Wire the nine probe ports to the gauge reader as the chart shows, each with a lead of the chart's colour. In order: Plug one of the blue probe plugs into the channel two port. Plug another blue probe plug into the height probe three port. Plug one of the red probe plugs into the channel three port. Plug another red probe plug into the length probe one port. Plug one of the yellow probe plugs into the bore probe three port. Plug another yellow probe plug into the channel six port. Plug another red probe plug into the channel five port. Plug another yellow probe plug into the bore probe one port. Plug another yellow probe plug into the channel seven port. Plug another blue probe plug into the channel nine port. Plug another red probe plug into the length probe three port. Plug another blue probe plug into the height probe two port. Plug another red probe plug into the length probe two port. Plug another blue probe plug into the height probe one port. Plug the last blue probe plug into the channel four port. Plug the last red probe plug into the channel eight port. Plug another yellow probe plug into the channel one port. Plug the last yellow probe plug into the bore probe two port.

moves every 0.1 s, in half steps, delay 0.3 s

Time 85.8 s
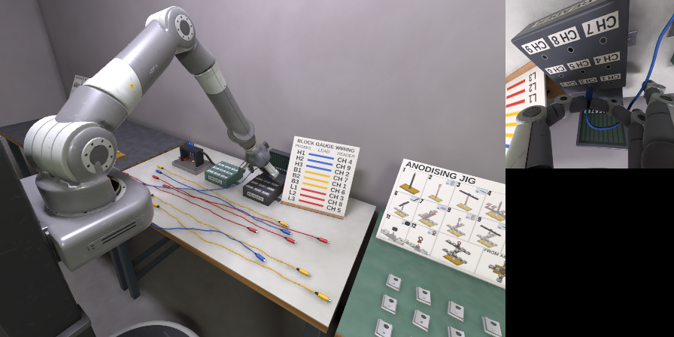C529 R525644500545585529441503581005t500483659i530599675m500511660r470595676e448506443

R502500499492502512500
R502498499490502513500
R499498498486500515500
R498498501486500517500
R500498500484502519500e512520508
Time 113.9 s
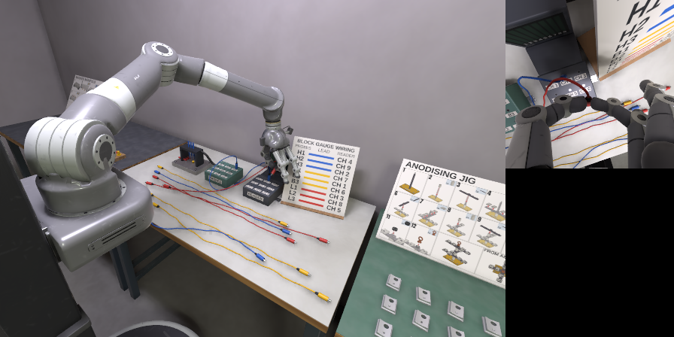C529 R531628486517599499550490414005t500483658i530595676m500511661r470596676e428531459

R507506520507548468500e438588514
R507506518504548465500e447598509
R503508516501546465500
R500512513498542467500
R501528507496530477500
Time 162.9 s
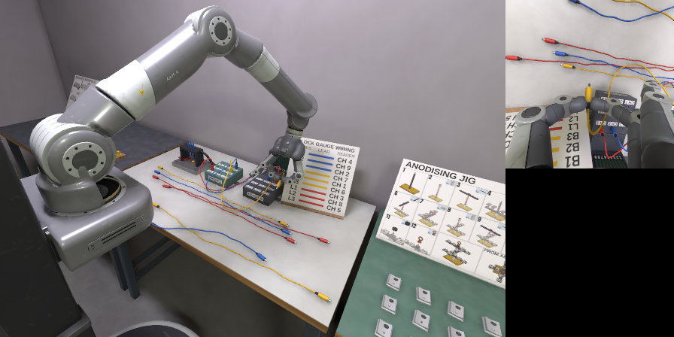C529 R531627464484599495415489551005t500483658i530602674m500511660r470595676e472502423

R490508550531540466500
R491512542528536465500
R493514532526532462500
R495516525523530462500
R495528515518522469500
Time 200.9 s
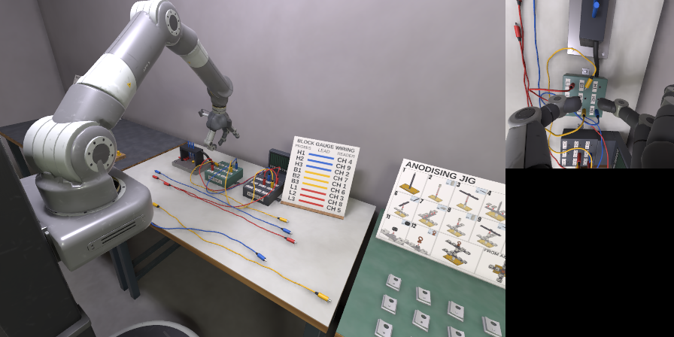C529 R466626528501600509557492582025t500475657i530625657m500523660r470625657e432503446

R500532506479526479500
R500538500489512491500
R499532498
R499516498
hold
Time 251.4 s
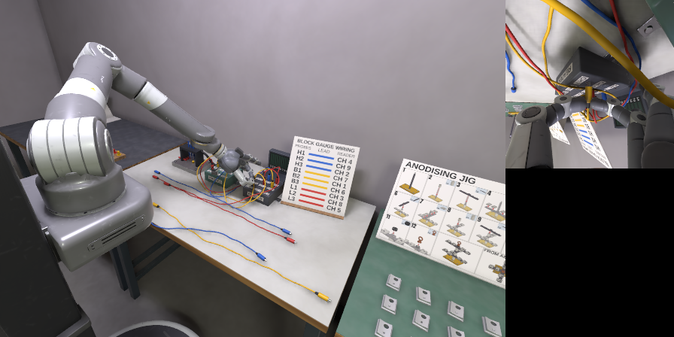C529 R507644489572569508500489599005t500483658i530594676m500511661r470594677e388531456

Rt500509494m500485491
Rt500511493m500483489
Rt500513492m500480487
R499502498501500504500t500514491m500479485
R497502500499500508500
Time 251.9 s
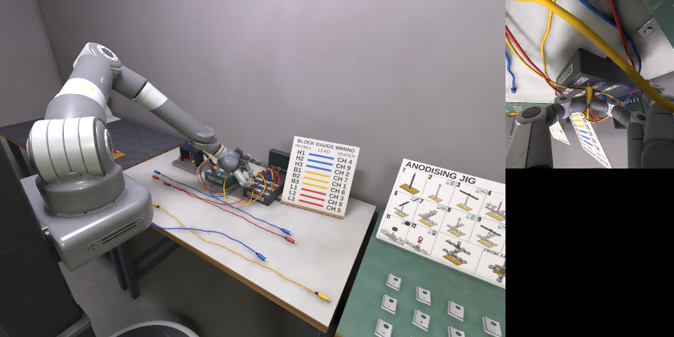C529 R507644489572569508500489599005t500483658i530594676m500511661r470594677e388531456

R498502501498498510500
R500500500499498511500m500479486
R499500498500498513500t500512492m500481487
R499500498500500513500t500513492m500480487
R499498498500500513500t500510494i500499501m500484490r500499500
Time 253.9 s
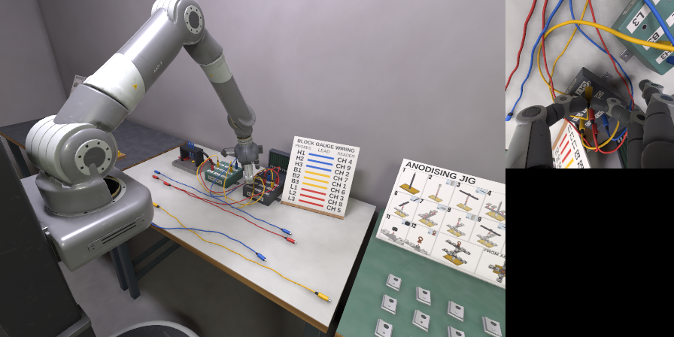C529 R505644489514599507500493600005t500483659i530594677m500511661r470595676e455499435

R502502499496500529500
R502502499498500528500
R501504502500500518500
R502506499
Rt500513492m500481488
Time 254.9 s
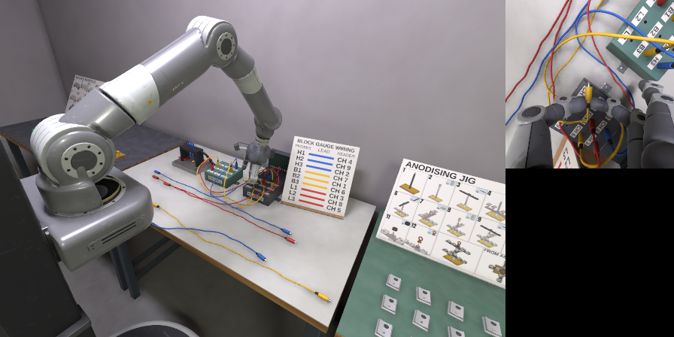C529 R505644489481598505501495600005t500483659i530592677m500511661r470593677e476510427

R502456499500496500500
R505456490500478503500
R510468484501460504500
R516482479501450507500t500508495i500501499m500487493r500501500
R519488473501444510500t500510494m500485491
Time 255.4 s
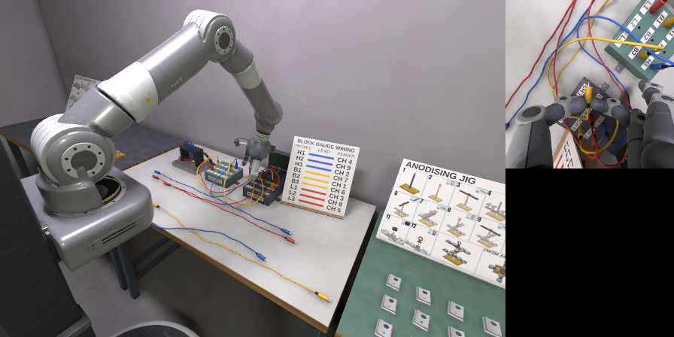C529 R505637488480598503493495600005t500483659i530594677m500511661r470594676e475506424

R521494466499442508500t500511493m500483489
R523496465499442508500t500512492m500482488
R523498465498444507500t500513491m500480486
R523498465498444507500t500514491m500479486
R523500462497442508500
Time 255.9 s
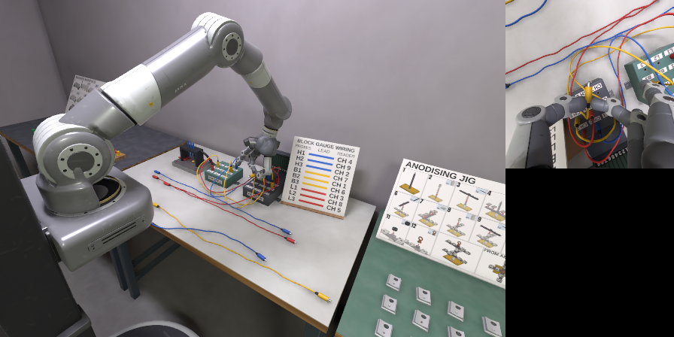C529 R510633481474596493449493586005t500483659i530594676m500511661r470595676e480508421

R523502462495442507500
R523502465494442505500
R523502465494442505500
R523504462494442505500
R523506462493444504500
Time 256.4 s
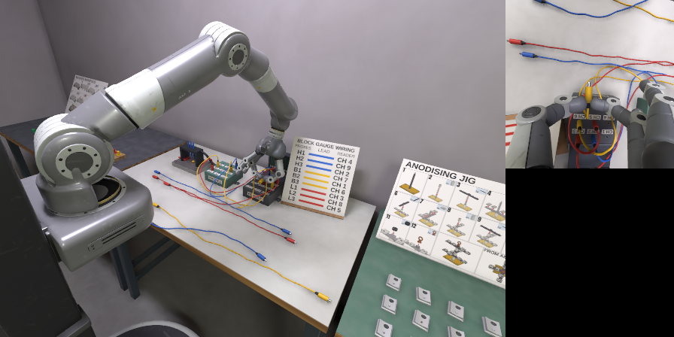C529 R517633469477594475410489541005t500483659i530595676m500511661r470595676e484514421

R521508463491444502500
R521508463491442502500
R521508463491442502500
R521510463491442502500
R521514463492444499500
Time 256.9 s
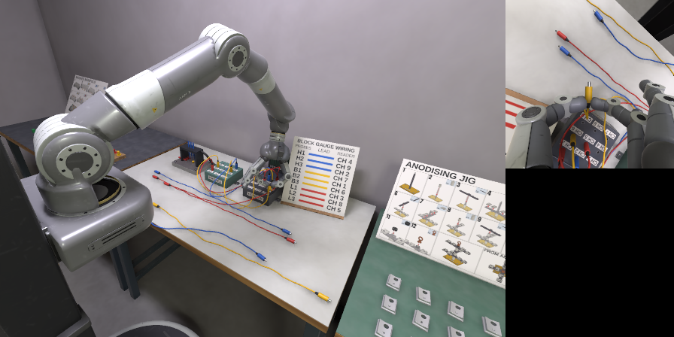C529 R523635460490591461401486494005t500483659i530595676m500511661r470595676e483514421

R521516463492444499500
R520520465492442499500
R517524467493444498500
R513530473495448497500
R510534478495454497500
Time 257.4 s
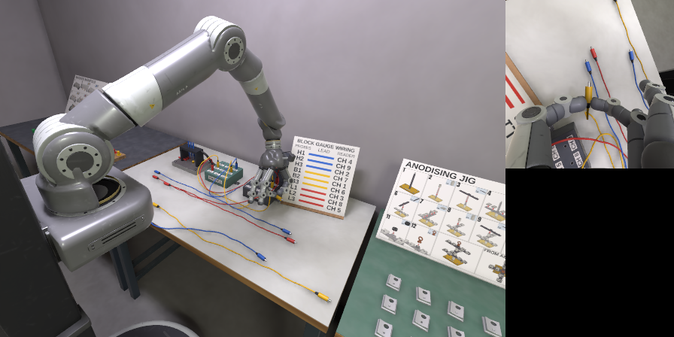C529 R530639448515588454423482439005t500483659i530595676m500511661r470595676e481509421

R505536488496470495500e502508506
R500532497499486498500e505514506
R499520498500496500500t500512492m500481487r500499500e502510506
Rt500509494i500498501m500486491r500498501e500502503
Rt500507496m500489494
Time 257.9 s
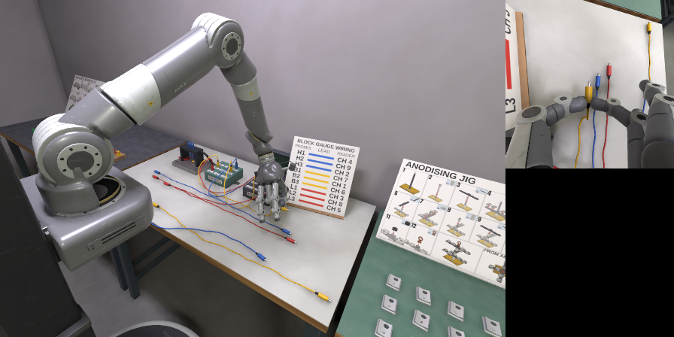C529 R532647444532585459447480417005t500483659i530595676m500511661r470595676e480508421

Ri500499501
Rr500501500
R500504500i500501500
R500508500
R500512500
R500512500
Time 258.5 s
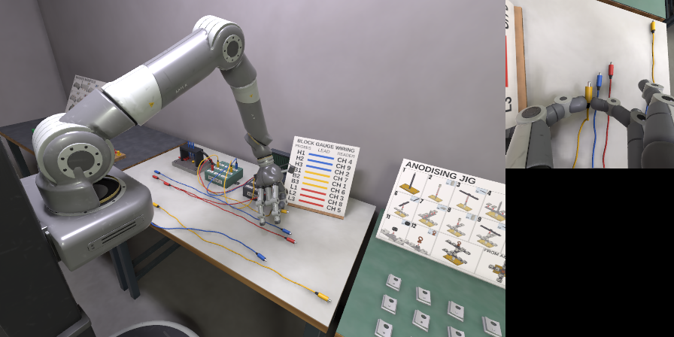C529 R532649443533585459448480417005t500483659i530594677m500511661r470593677e480510422

R500512500
R500510500
R500510500
R500510500
R500512500
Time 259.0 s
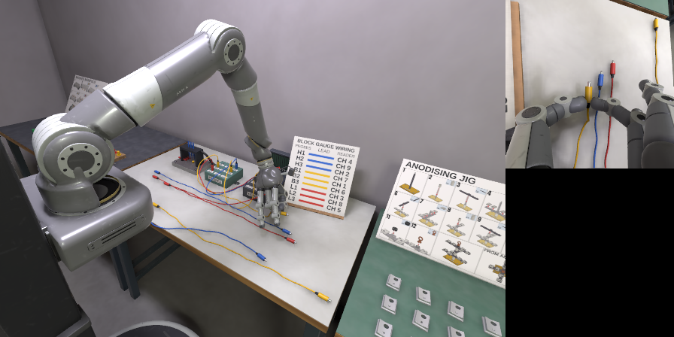C529 R532652443532585459448480417005t500483659i530594677m500511661r470594677e481512423

R500512500
R500512500
R500510500
R500510500
R500510500
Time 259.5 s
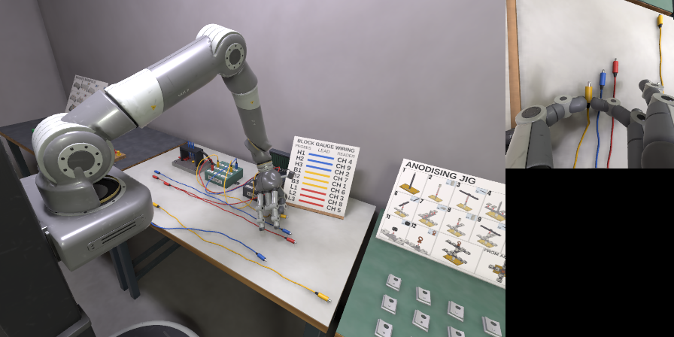C529 R532655443533585459448480417005t500483659i530594677m500511661r470594677e481514424

R500510500
R500512500
R500512500
R500510500
R500510500
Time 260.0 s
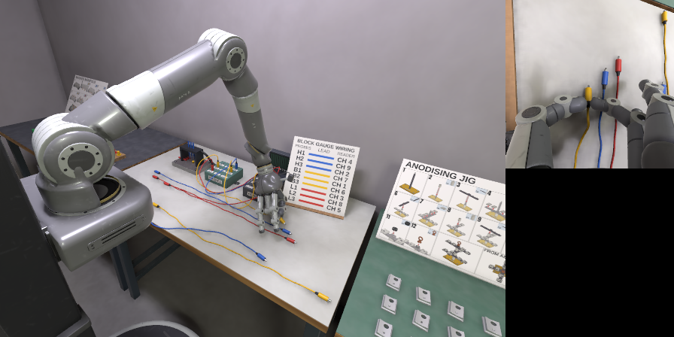C529 R532658444533585459448480417005t500483659i530594677m500511661r470594677e482517425

R502512499
R500510500
R500506500
Rt500508495m500487492
Rt500509494m500485491
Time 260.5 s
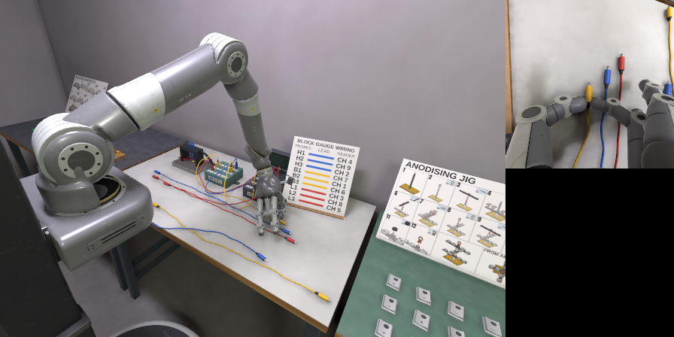C529 R533661443533585459448480417005t500483659i530594677m500511661r470594677e482519426

Rt500511493m500483489
Rt500506497m500490495
Rt500501500m500499500
Rt500498500m500501500
Rt500497500m500503500
Rt500495500m500505500
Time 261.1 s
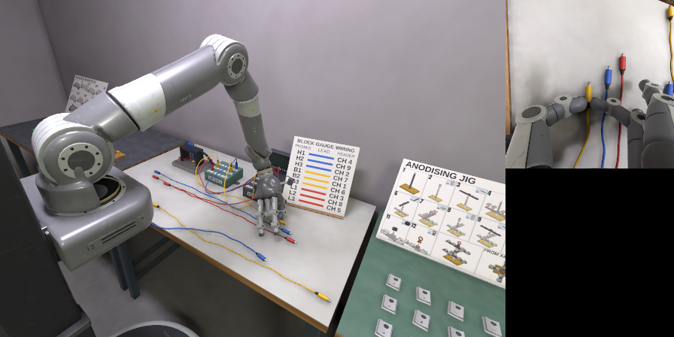C529 R533662443532585459448480417005t500483659i530594677m500511661r470595676e483520426

Rt500493500i500507497m500509500r500506497
Rt500494499i500517491m500509499r500514492
Rt500498499i500523486m500506499r500527482
Ri500519487r500520486
Ri500512491r500513490
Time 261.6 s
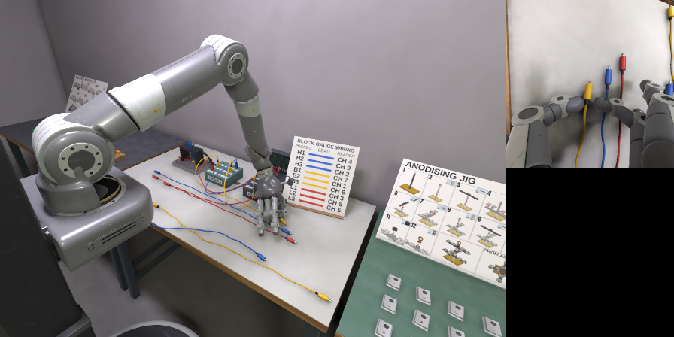C529 R533662443532585459448480417019t500477658i530602673m500519661r470601673e483520426

Ri500508493r500506495
Rr500504497
hold
Ri500505496
R500492500
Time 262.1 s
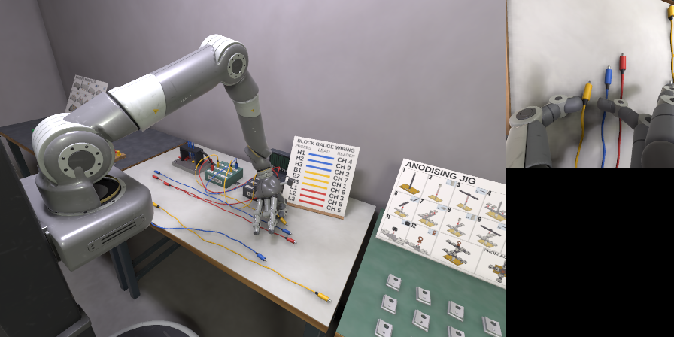C529 R533662443533585459448480417022t500476658i530621660m500522660r470623658e483520426

R499474498i500503497
R499458498503500503500
R502450499511502509500
R503454497517504517500
R503466497520506520500
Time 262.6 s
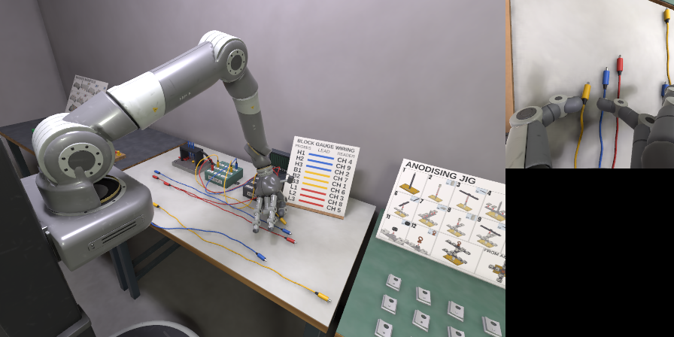C529 R532657443532586460449480417022t500476658i530624657m500522660r470624657e482515424

R500476497518504518500e539480422
R500480500516502515500e546494413
R503484497511502509500e540502426
R503492497507502505500
hold
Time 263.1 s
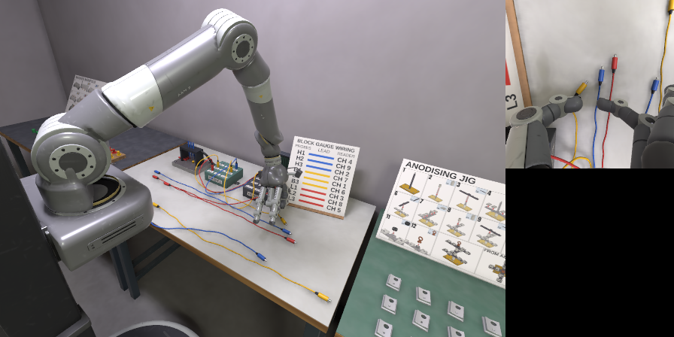C529 R532648443519594473448486416022t500476658i530624657m500522660r470624657e487507409

R498500501500500500500
R500500500
hold
hold
hold
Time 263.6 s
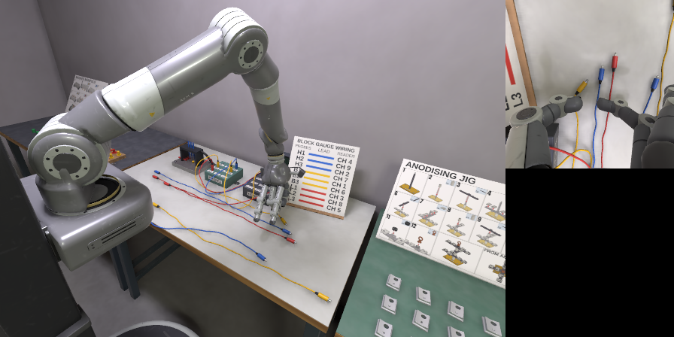C529 R533647443516596476448488416022t500476658i530624657m500522660r470624657e492507400

R503508503495508494500
R505518506490518488500
R505522509486524483500
R505518509484526482500
R505518506483526483500
R504518505480526483500
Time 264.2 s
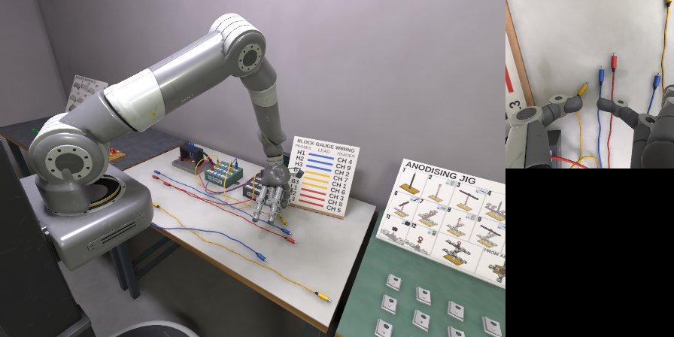C529 R533649444518594470440487421022t500476658i530624657m500522660r470624657e492510405

R504518507480526483500
R504518507481526484500
R504518505478526487500
R504520505477526488500
R502522506480524488500
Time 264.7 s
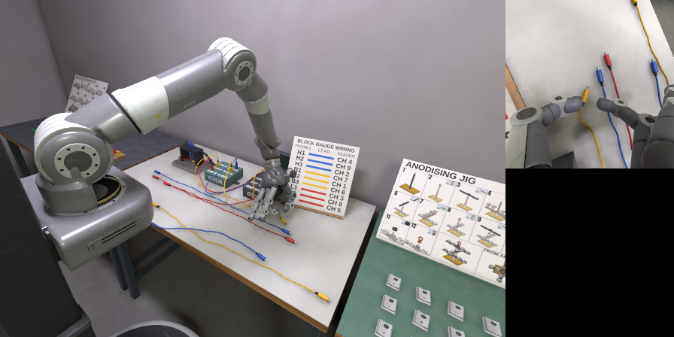C529 R535654445522583449420486442022t500476658i530624657m500522660r470624657e488521421

R501522504482520492500
R501524502490510495500
R502526499496504498500
R500516500
hold
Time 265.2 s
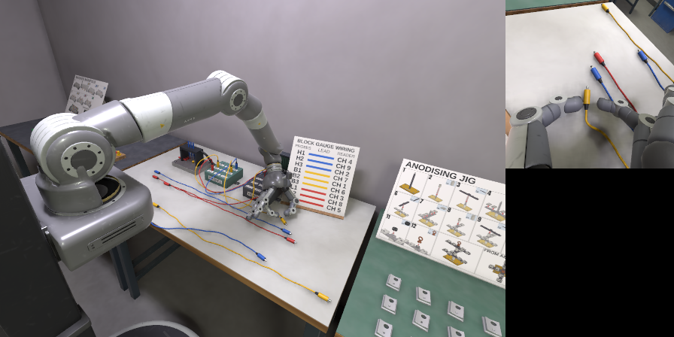C529 R535660446516570430408485464022t500476658i530624657m500522660r470624657e483544435

hold
hold
Rt500504501m500495500
hold
Rm500495500
Rt500504500m500495500
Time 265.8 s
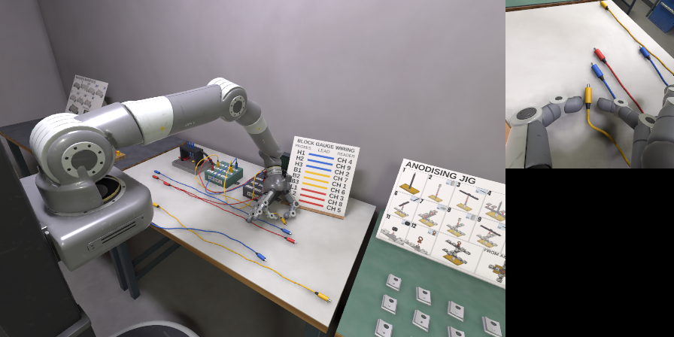C529 R535662446515570430407485465022t500477657i530624657m500522660r470624657e483547436

Rm500495500
Rt500503500m500495500
Rt500504500m500495500
Rt500504500m500495500
Rt500501499m500496498
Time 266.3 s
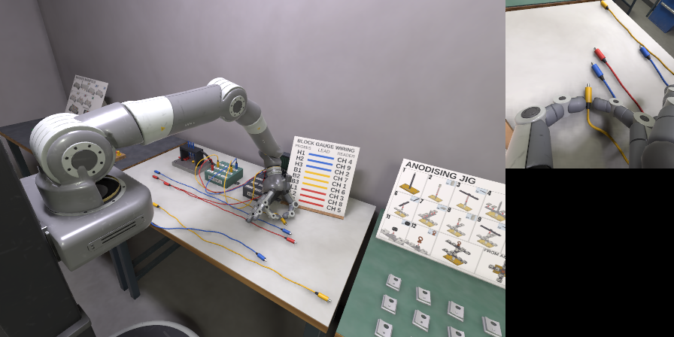C529 R535662446515570430408485465008t500482658i530624657m500514660r470624657e483547436

Rt500505496i500495504m500489493r500495504
Rt500510493i500493506m500482487r500493506
Rt500511493i500492506m500481488r500492506
Rt500513492i500492506m500478486r500492506
Rt500514492i500492506r500492506
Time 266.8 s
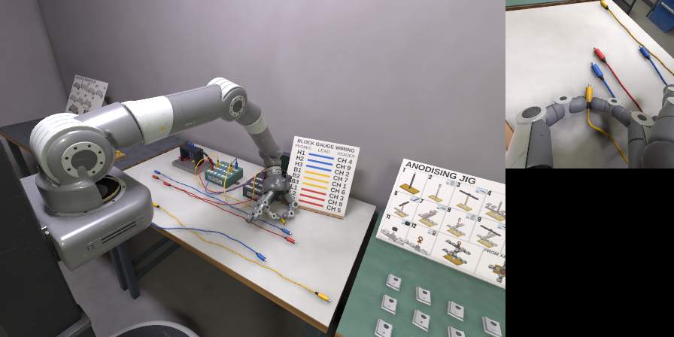C529 R535662446515570430408485465005t500483658i530622659m500511661r470622659e483547436

R501490502i500492505r500492506
R498472507i500492505
R493448516502508499500i500492505r500492505
R488428526506520500500t500511493i500492505m500482489r500492505
R484414537508534501500t500509495i500492505m500485492r500492505e504470489
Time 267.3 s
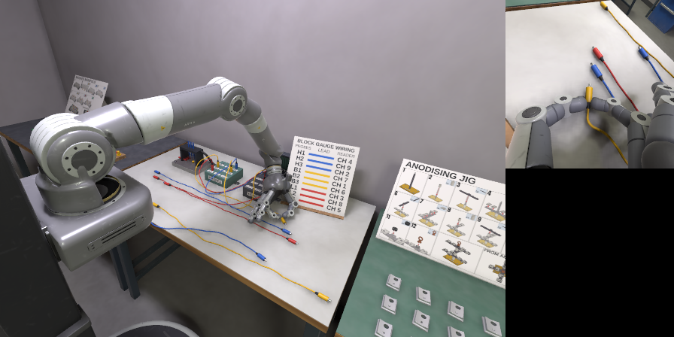C529 R535659447515570430408485465005t500483659i530608669m500511661r470613666e482545435

R478410545511548501500t500511494i500492504m500483490r500492505
R475418548514556501500t500512493m500481488r500492504
R472430547517558501500t500513492m500480487r500492504
R471444543518558500500t500514491i500498501m500478485r500493503
R471454540519558497500r500496502
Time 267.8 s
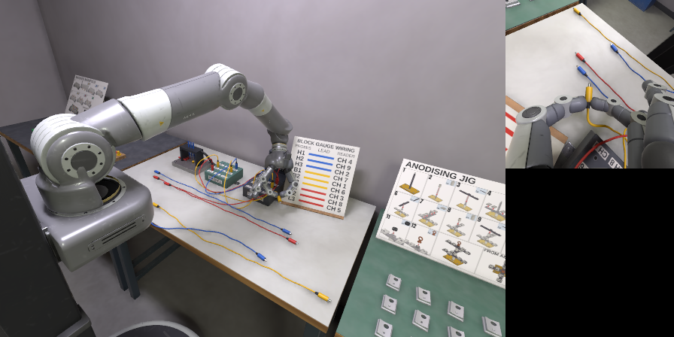C529 R530637458491576436401487498005t500483659i530597675m500511661r470601673e483537433

R473462539520558493500
R473470536523558490500
R473474533524556488500
R472478532524554485500
R472482532523554480500
